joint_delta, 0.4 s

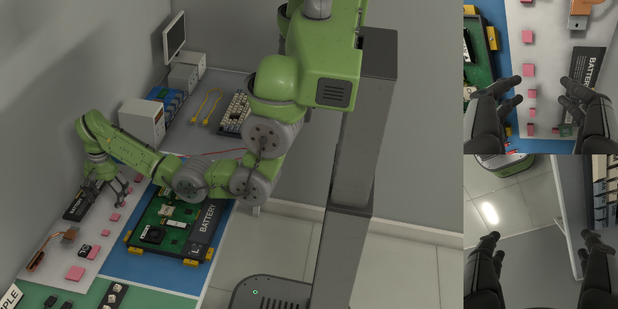R joints 82 -16 79 47 124 143 57, 139 -614 81, 0 0 -100, 96 -27 0, 126, tips 18 -74 147, 18 74 147, -18 74 147, -18 -74 147. L joints -9 11 46 52 58 -145 -113, 564 117 63, -2 0 -100, 100 0 -2, 62, tips 18 39 147, 18 -39 146, -18 -39 146, -18 39 146. Torso joints 680. Base. Camera -48 1121 1109, 18 -77 -62, -97 -25 2

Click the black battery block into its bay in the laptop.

R501499501500500500499500r500500500 L480662371424421606442501t500500500i500500500m500500500r500500500 B500500500
